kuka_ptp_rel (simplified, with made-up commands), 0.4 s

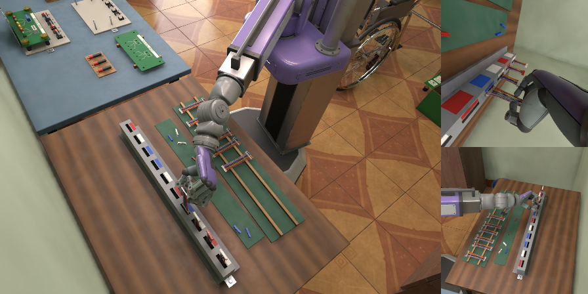R joints -39 81 58 46 -19 -125, 609 477 913, 87 19 -45, -23 97 -3, 0, tips 18 33 104, 19 61 104, 7 34 82, -8 30 73, -18 32 66. Torso joints 607. Base. Camera 707 788 1593, -30 -50 -81, -90 43 7

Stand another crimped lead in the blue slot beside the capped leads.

PTP_REL {A1 0.01, A2 -0.68, A3 1.1, A4 1.48, A5 0.45, A6 -1.56}
